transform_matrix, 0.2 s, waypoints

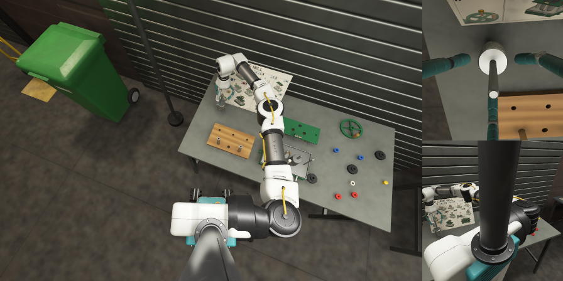R 712 -50 135, 0 0 -100, -80 -60 0, 70, tips 0 -41 199, 36 21 200, -36 21 199. Base. Camera 37 -4 1145, 36 1 -93, 3 -100 0
matrix: 0.598 -0.801 -0.004 0.712 -0.801 -0.598 -0.002 -0.050 0.000 0.005 -1.000 0.135; gripper: 0.070; thumb: 0.000 -0.041 0.199; index: 0.036 0.021 0.200; middle: -0.036 0.021 0.199
base: 0.000 0.000 0.000

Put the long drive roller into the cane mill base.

matrix: 0.599 -0.801 0.002 0.714 -0.801 -0.599 -0.002 -0.050 0.003 -0.001 -1.000 0.077
